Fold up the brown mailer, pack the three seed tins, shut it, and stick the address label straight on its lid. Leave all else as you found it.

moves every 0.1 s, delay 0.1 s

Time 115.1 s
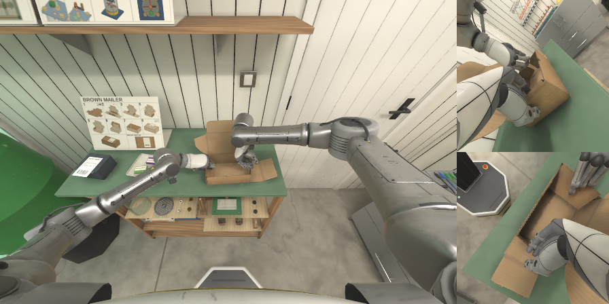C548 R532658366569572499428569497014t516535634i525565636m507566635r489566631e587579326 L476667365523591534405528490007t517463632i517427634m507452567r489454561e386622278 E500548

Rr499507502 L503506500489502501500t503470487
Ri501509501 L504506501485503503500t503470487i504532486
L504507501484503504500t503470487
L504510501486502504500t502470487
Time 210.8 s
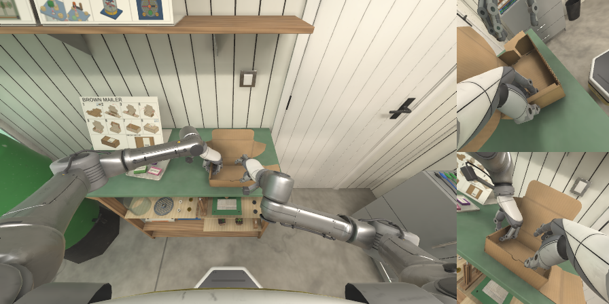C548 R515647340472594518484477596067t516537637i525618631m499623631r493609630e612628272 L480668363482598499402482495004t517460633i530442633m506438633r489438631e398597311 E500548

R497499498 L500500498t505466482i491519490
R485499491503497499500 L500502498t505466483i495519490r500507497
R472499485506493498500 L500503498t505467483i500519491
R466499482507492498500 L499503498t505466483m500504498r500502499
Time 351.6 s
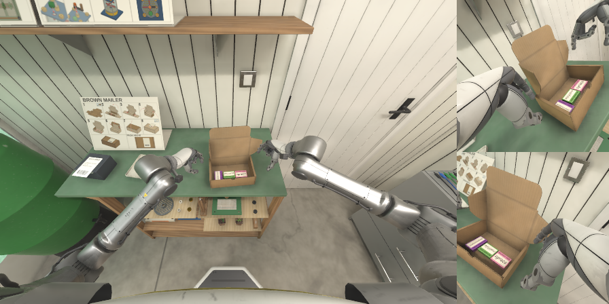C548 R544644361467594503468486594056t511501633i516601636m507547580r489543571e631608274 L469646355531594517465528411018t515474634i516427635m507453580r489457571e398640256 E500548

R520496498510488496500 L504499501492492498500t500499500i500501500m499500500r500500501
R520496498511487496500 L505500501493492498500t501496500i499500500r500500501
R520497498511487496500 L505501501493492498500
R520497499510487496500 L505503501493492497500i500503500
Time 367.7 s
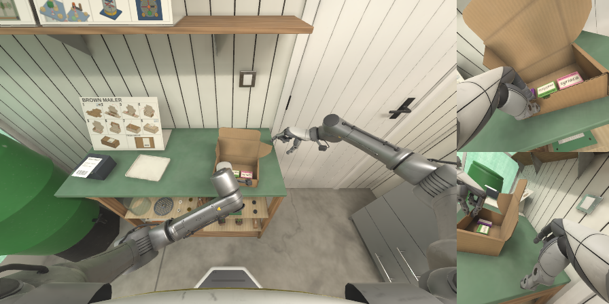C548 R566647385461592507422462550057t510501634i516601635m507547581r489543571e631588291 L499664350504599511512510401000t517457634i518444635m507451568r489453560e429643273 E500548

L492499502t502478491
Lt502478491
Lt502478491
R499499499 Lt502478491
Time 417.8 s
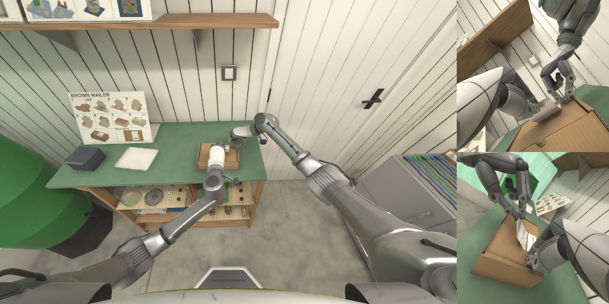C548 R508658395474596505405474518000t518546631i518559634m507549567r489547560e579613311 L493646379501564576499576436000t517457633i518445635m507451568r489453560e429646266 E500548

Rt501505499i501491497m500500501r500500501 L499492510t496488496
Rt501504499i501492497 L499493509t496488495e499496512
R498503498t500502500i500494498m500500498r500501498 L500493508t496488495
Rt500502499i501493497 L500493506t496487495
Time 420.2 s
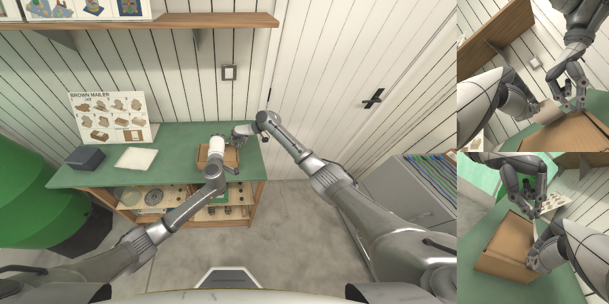C548 R511655394477597505405476518000t517541634i518559635m507547579r489544571e581611310 L493639385501564576499576436000t517457633i518446635m507451568r489453560e430644271 E500548

R507481505498502489500t500499500i500501500m500500501r500500501 Lt495487495
R508478507498502487500m500500501r500500501 L500499499t495487495
R507480506498502488500 Lt495488495
R505485504498502491500t500499501 Lt495488495
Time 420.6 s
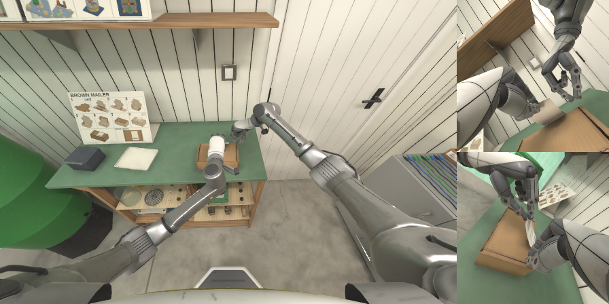C548 R515647397493600502403493521000t517541634i518559635m507547580r489544571e581603316 L493639385501564576499576436000t517457633i518446635m507451568r489453560e430644271 E500548

R503490502498501494500 Lt495488495
Lt495487495
Lt495487496
Lt495487496
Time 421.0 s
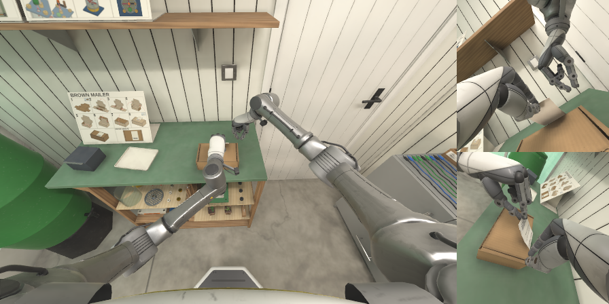C548 R516644398500600500403500523000t517540635i518560635m507547580r489544571e581600318 L493639385501564576499576436000t517457633i518446635m507451568r489453560e430644271 E500548

Lt495487495
Lt495488495i502514495
Lt495488495
R499499499 Lt495488495
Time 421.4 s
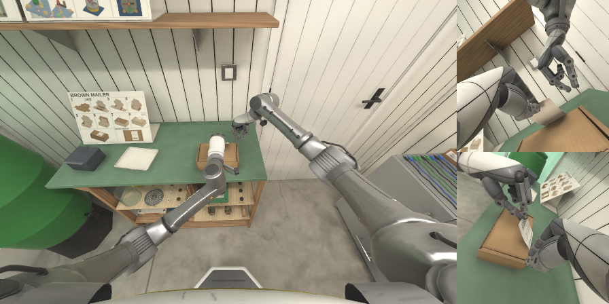C548 R516644398500600500403500523000t517541635i518560635m507547580r489544571e580600318 L493639385501564576499576436000t517457633i518446635m507451568r489453560e430644271 E500548

Lt495487495i502513495
Lt495486495i502512495
Lt495486495
Lt495486495
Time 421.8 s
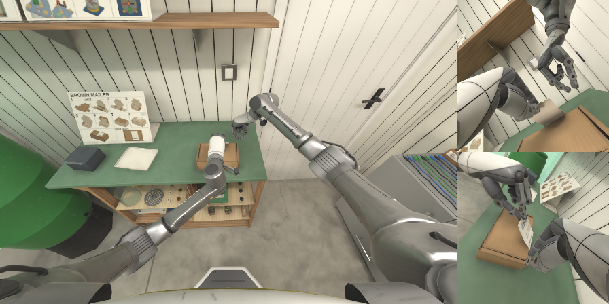C548 R516644398500600500403500523000t517541635i518560635m507547580r489544571e580600318 L493639385501564576499576436000t517458634i518446635m507451568r489453560e430644271 E500548

R499499498t500498500i500503501 L500500498t495487495
R492501498t499495500i499506500 L500504494t495487495
R485503497500499500500t499492500i499509500 L500509490t495487495
R482503497t499490500i499510500 L499512488t495487495
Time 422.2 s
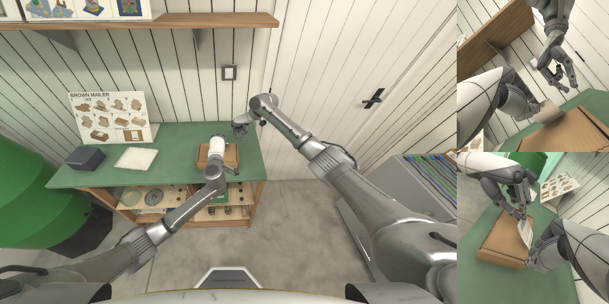C548 R513644398500600500403500522002t516537635i517564635m507547580r489544571e578601318 L493641384501565576499576435000t517457633i518446635m507451568r489453560e429645269 E500548

R481504497501499500500t498491500i499509500 L499513489t495487495
R480504497 L499514490t495487495
R481504497 L500514491t495487495
R481504497500499500500 L500513492t495487495
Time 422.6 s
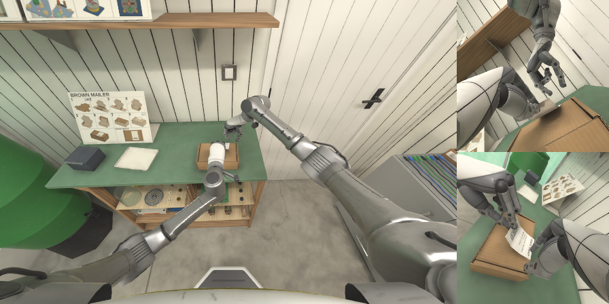C548 R505646397500600500402500521017t515527635i516574635m507547580r489544571e572601319 L493647380501564577499577436000t517457633i518446635m507451568r489453560e429647265 E500548

R482504497i500501500 L500511494t495487495
R481504497 L500511494t495487495
R482504497500499500500 L500510494t495487495
R483503497 L500506496t495487495
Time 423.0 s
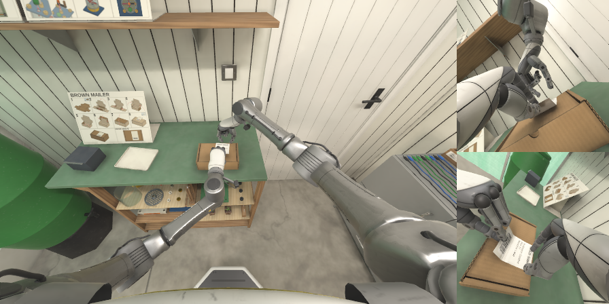C548 R497649397500600500402500520018t515527635i516574635m507547580r489544571e566601320 L493653377501564577499577436000t517457633i518446635m507451568r489453560e428647262 E500548

R486503497 Lt495487495
R492501497 Lt495487495
Lt495487495
R501499499 Lt495487495
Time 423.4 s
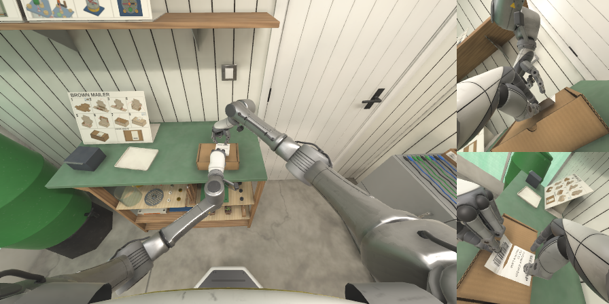C548 R492650396500600500402500519018t515527635i516575635m507547580r489544571e563601320 L493654377501564577499577436000t517457633i518446635m507451568r489453560e428647262 E500548

Lt495487495
Lt495487495
Lt495487495
Lt495487495
R501499499 L501500499t495487495
Lt495487495
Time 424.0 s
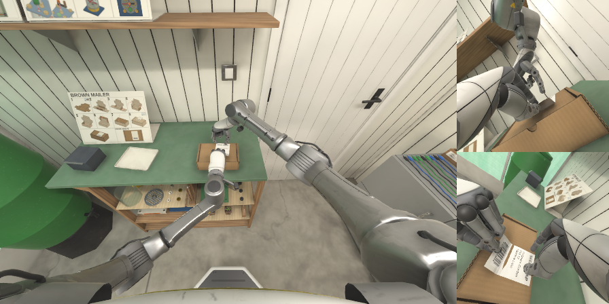C548 R492650396500600500402500519018t515527635i516575635m507547580r489544571e563601320 L493654377501564577499577436000t517457633i518446635m507451568r489453560e428647262 E500548

Lt495487495
Lt495487495
Lt495487495
L501498500t495487495
L501496499500498500500t495487495
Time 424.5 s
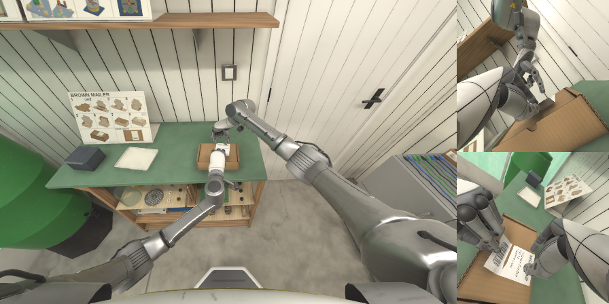C548 R492650396500600500402500519018t515527635i516575635m507547580r489544571e563601320 L493654377501564576499577436000t517458633i518446635m507451568r489453560e429647262 E500548

L501496498500497500500t495487495
R501498498 L502498497500497500500t495487495
L502499496500496500500t495487495
L501501495500497500500t495487495
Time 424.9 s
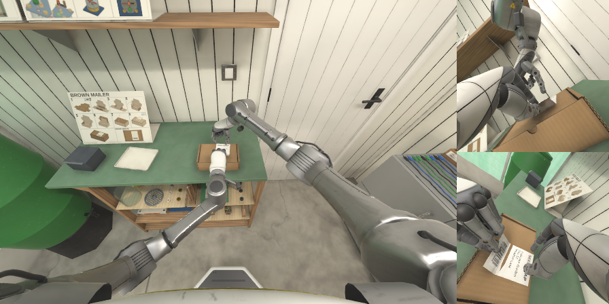C548 R492650396500600500402500519018t515527635i516575635m507547580r489544571e563601320 L494653376497565576503576435000t517458633i518446635m507451568r489453560e432648261 E500548

L501502496500498500500t495487495
Lt495487495
Lt495487495
Lt495487495
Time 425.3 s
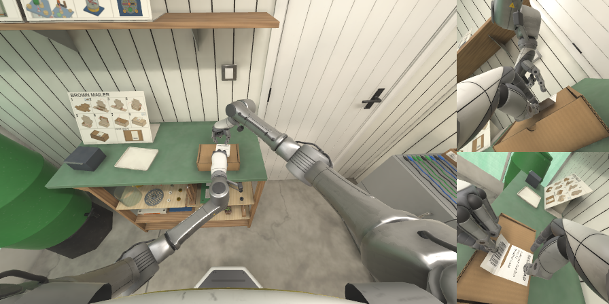C548 R492650396500600500402500519018t515527635i516575635m507547580r489544571e563601320 L494654375496565576504576436000t517458633i518446635m507451568r489453560e433648261 E500548

Lt495487495
R505500497501500502500 Lt495487495
R513501495501500505500 Lt495487495
R523502492502500507500 Lt495487495
R529503490502500510500 Lt495487495
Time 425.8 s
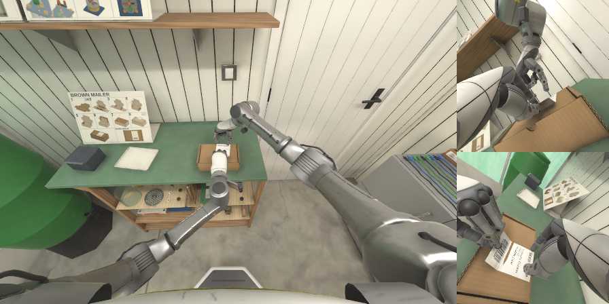C548 R497651395494600502402494519018t515527635i516575635m507547580r489544571e570606317 L494654375496565576504576436000t517458633i518446635m507451568r489453560e433648261 E500548

R532504489502500512500 Lt495487495
R533504489502500512500 Lt495487495
R532504489502500511500 Lt495487495
R529505490501500510500 Lt495487495
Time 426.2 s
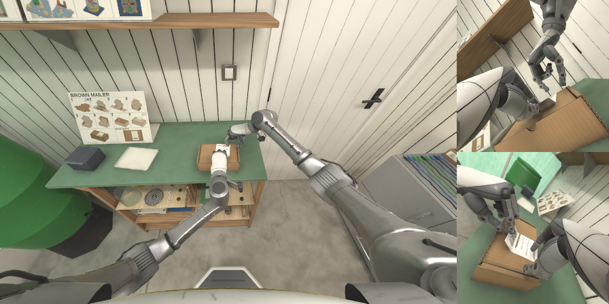C548 R510653390477597505405476519018t515527635i516575635m507547580r489544571e584614307 L494654375496565576504576435000t517458633i518446635m507451568r489453560e433648261 E500548

R521508492501500507500 Lt495487495
R510511495500500504500 Lt495487495
R503513498 L499496501t495487495
R500513499 L499491505t495487495e496496512
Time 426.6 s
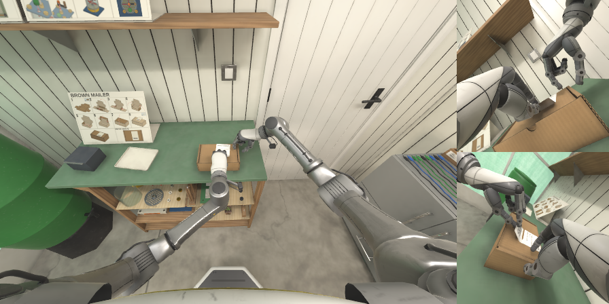C548 R516657389470595506407469519018t515527635i516575635m507547580r489544571e588618303 L494653376496565576504576435000t517458633i518446635m507451568r489453560e433648261 E500548

R499509499 L499487508t495487495e492492520
L499485508t495487495e493492520
L499486509t495487495
L499487511t495487496
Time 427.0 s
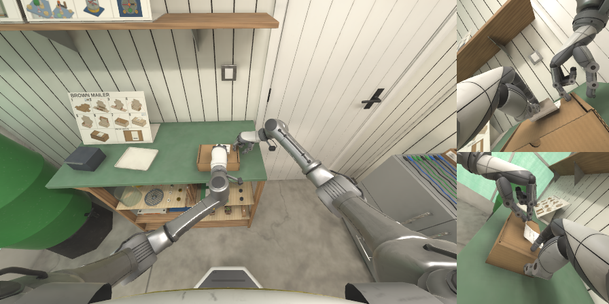C548 R516659389469595506407469519018t515527635i516575635m507547580r489544571e587618303 L494648380496565576504576435000t517457633i518446635m507451568r489453560e430646269 E500548

R499502499 L499488511t495487496
L499489509t495487495e498494514
L499490506t495488495i503514494e494493516
Ri500498500 L499492504t495488495e494493513
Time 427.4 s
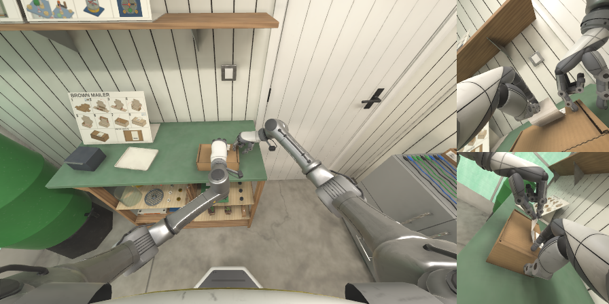C548 R516659389469595506407469519018t515527635i516576635m507547580r489544571e587618303 L494643384496565576504576435000t517457633i518445635m507451568r489453560e429643274 E500548

L499493502t495488496e496495510
L499491501t495488496i500512496
L499489500501500500500t495487496i500511496
Ri500497500 L500489499t496486495
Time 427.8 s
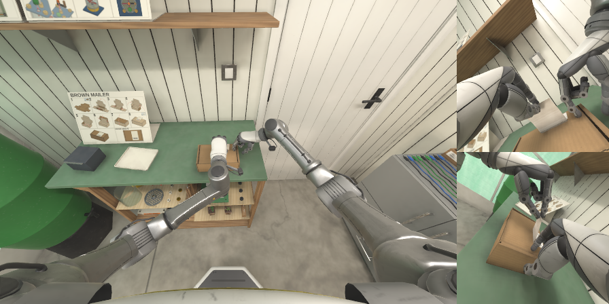C548 R516659388469595506407468519019t515527635i516577636m507547580r489544571e587618303 L494640385496564576504577436000t517457634i518446635m507451568r489453560e429642276 E500548

Ri500496500 L500490499t495488495i502513495
L500487500t495488495
R500497499i500495500 L500484500t495488495
R500489499i500495499 L500484500t495487495
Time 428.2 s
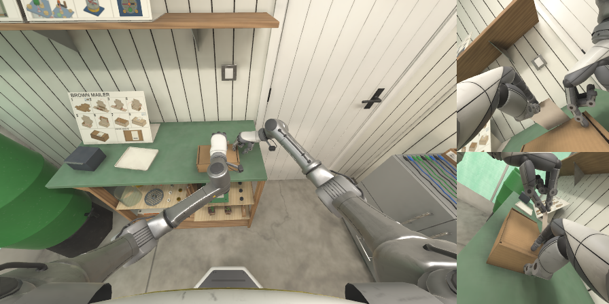C548 R516659388469595506407469519018t515527635i516575636m507547580r489544571e588618303 L494634385496564576504577436000t517458633i518446635m507451568r489453560e429641277 E500548

R499480502500500495500 L500488499t495486495
R498475506499500490500i500501500 L499494498t495486495
R497474509497500486500i500503500 Lt495486495
R497474510497499484500 Lt495486495
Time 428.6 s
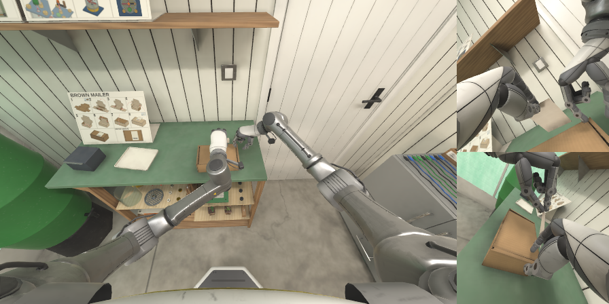C548 R516650391482598504404482519017t515527635i516573635m507547580r489544571e587611309 L494631385496564577504577436000t517458634i518446635m507451568r489453560e429641278 E500548

R497478509497500485500 Lt495486495
R498482507498500489500 Lt495486495
R499488504499500493500 Lt495486495
R500494501 Lt495486495
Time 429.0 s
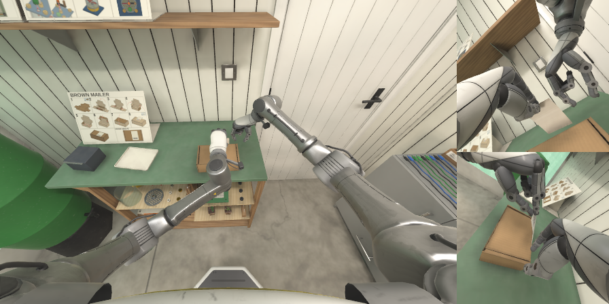C548 R517643394499600500402499519018t515527635i516575635m507547580r489544571e583602316 L494631385496564577504577436000t517458634i518446635m507451568r489453560e430641277 E500548

R500498499500500499500 Lt495486495
Lt495486495
Lt495486495
Lt495486495
Lt495486495
R499499498 L499498498t495486495
Lt495486495
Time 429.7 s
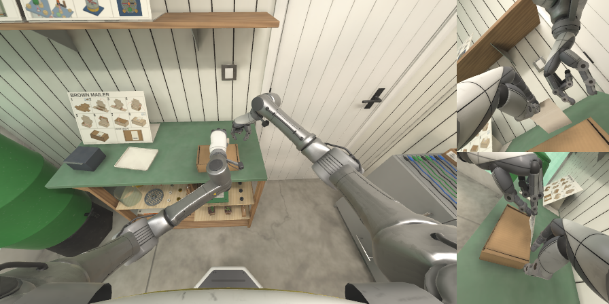C548 R516642395500600500402500519018t515527635i516575635m507547580r489544571e583602316 L493631385496564577504577436000t517458634i518446635m507451568r489453560e429641277 E500548

Lt495486495
Lt495486495
Lt495486495
L500500499500499500500t495486495
L499504500500496500500t495486495e506499504
L498509501500492500500t495486495e506497508
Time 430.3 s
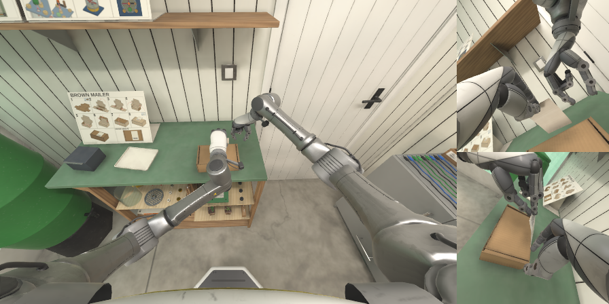C548 R516642394500600500402500519018t515527635i516575635m507547580r489544571e583602316 L493632385494564576506577436000t517458634i518446635m507451568r489453560e430641278 E500548

L498511497500493500500t495486495e501495508
L499511493500496500500t495486495e499498502
L500511490t495486495
L500511488t495486495
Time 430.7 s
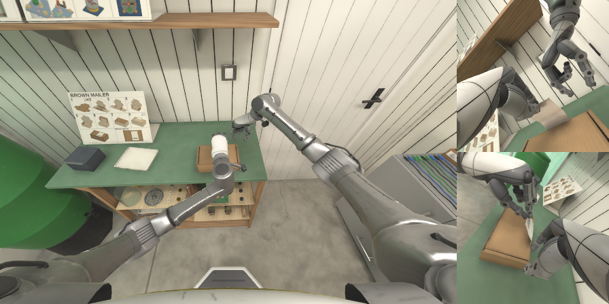C548 R516643394500600500402500519018t515527635i516575635m507547580r489544571e583602316 L493638382488564576510577436000t517458634i518446635m507451568r489453560e430641278 E500548

L500509489t495486495
L500509490t495486495
L501509492t495486495
L500508493t495486495
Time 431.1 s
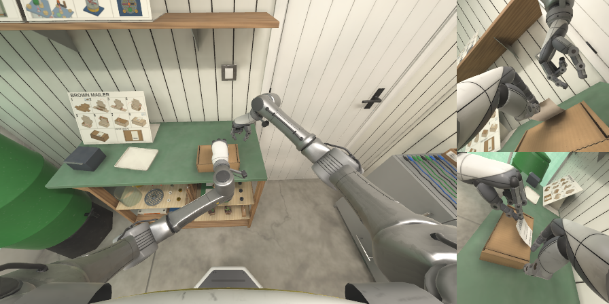C548 R516642395500600500402500519018t515527635i516575635m507547580r489544571e583602316 L493642379488564576510577437000t517458634i518446635m507451568r489453560e430643274 E500548

L500505495t495486495
Lt495486495
Lt495486495
Lt495486494
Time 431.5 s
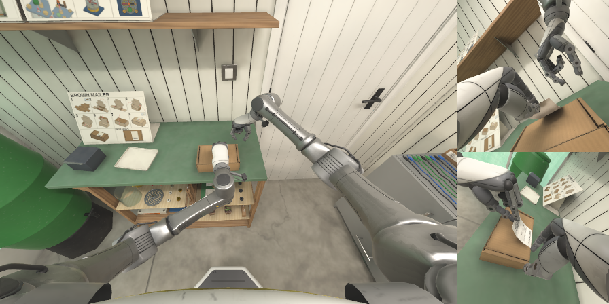C548 R516642395500600500402500519018t515527635i516575635m507547580r489544571e583602316 L493644378488564576510577436000t517458634i518446635m507451568r489453560e430643273 E500548

Lt495486494
L500500496t495486495
R498499499 L501501494500501500500t495486495i502512495
R490502498500499500500 L501503494t495486495
